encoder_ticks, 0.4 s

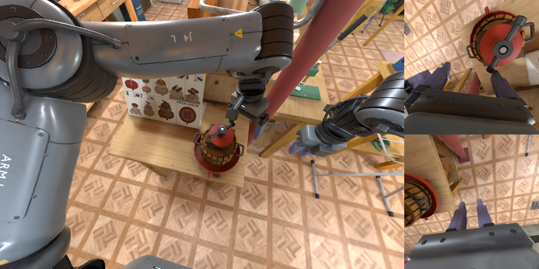R joints 135 42 -131 112 -72 27 -28, 458 -268 204, 0 0 -100, -1 -100 0, 26. L joints 120 1 -107 77 -71 43 135, 483 -70 252, -13 -18 -97, 56 80 -22, 94. Torso joints 551. Base. Camera 222 15 644, 45 11 -89, 24 -97 0
3587,2531,563,3321,1233,2355,1734,26,3415,2063,832,2919,1237,2534,3580,94,551,0,0,2048

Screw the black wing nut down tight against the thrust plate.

3588,2531,563,3321,1233,2356,1734,26,3476,2078,805,2971,1253,2554,3612,93,550,0,0,2048
